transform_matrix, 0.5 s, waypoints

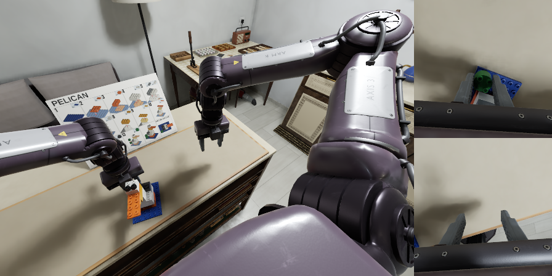R 427 -272 130, 0 0 -100, -27 -96 0, 59. L 480 36 52, 0 0 -100, 3 -100 0, 30. Base. Camera 122 -46 580, 56 -38 -73, -56 -83 0
right matrix: 0.964 -0.265 -0.003 0.427 -0.265 -0.964 0.000 -0.272 -0.003 0.001 -1.000 0.130; gripper: 0.059
left matrix: 1.000 0.025 0.003 0.480 0.025 -1.000 -0.002 0.036 0.003 0.002 -1.000 0.052; gripper: 0.030
base: 0.000 0.000 0.000

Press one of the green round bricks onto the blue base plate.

right matrix: 0.964 -0.265 -0.003 0.427 -0.265 -0.964 0.001 -0.273 -0.003 0.000 -1.000 0.129
left matrix: 0.999 0.034 0.002 0.477 0.034 -0.999 -0.001 0.037 0.002 0.001 -1.000 0.043; gripper: 0.000
